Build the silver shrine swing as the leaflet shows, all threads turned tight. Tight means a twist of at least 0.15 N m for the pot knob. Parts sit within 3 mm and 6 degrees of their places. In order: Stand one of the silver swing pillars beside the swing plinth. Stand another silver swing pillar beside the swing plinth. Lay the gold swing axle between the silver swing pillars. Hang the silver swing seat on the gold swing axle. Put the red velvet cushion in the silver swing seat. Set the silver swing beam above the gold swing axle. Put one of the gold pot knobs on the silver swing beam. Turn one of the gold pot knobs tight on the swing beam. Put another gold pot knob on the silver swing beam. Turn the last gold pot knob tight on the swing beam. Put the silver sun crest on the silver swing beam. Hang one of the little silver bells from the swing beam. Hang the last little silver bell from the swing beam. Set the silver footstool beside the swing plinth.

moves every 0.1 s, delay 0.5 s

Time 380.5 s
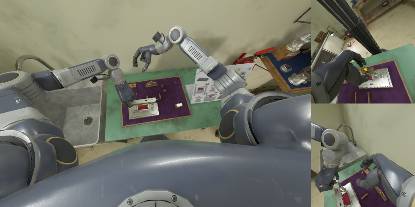C568 R479613348458577451424500565040t515519624i524574625m506575625r490540566l479539560e580596310 L459645310499600501441499581031t515477625i524430626m506431626r490460563l479462557e391574282 E491567

L501500499501458499500
L501499499501461500500e490489478
L501499499500464500500e493494482
L501500499500465499500e497506481
L501500499500465499500
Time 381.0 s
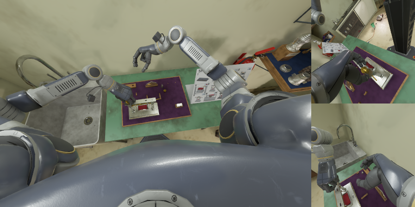C568 R479613349458577451424500565040t515519624i524574625m506575625r490540566l479539560e580596311 L459645310499600500401499512031t515477625i523430626m506431626r490460565l479461559e380575262 E491567

L501499499500465500500e508539473
L501499499500462500500
L500500500501459500500
L499500501501457501500
L499499501500457501500
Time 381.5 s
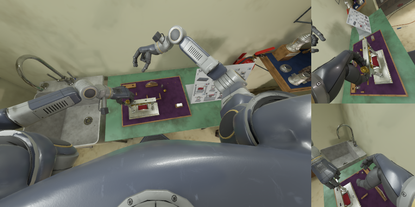C568 R479613349458577451424500565040t515519624i524574625m506575625r490540566l479539560e580596311 L459645310500600500417500444031t515477625i523430626m506431626r490460566l478461559e377576250 E491567

L500500500500457501500
L500500500500457501500
L500500499499457500500
L499501498499460500500
L500502497499469501500
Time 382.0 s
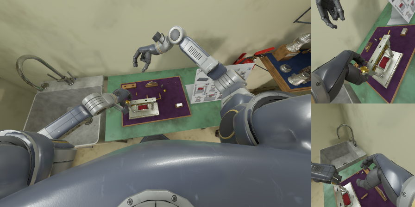C568 R479613349459577451424500565040t515519624i524574625m506575625r490540566l479539560e580596311 L459645311501600501478501402031t515477625i523430626m506431626r490460566l478461559e394608236 E491567

L500502497499478501500
L500501497499482501500
L500500498500482501500
L500501498500482500500
L500502497499483500500
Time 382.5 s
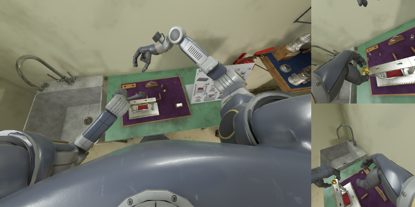C568 R479613349458577451424500565040t515519624i524574625m506575625r490540566l479539560e580596311 L458644311501600502554501416031t515477625i523430626m506431626r490460566l478461559e423627238 E491567

L500501497500484501500
L499499499501490501500
L499500500
hold
hold
